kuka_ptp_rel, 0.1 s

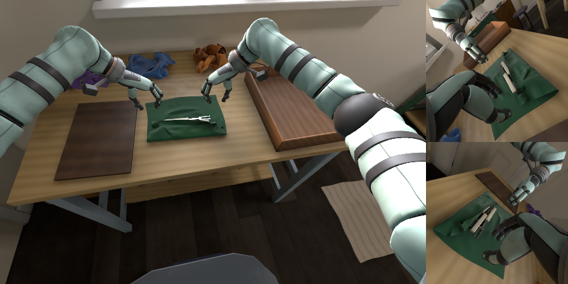R joints 77 42 -47 63 129 -91 -29, 621 -126 63, -7 3 -100, 8 100 2, 32, tips 13 17 104, 18 62 105, 4 61 105. L joints 80 37 -49 61 126 -88 -27, 623 81 63, -8 -3 -100, -8 100 -3, 32, tips 13 -17 104, 18 -61 105, 3 -62 105. Torso joints 152. Base. Camera 203 -16 488, 52 -14 -84, -18 -98 5

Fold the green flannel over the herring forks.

R: PTP_REL {A1 -0.52, A2 1.87, A3 -1.29, A4 3.83, A5 -2.28, A6 4.24, A7 3.12}
R: GRIP(25.6)
R: SET_index({index_x 0.0, index_y -1.0, index_z 0.0})
L: PTP_REL {A1 -0.89, A2 1.55, A3 -0.58, A4 4.24, A5 -3.52, A6 3.95, A7 4.32}
L: GRIP(27.1)
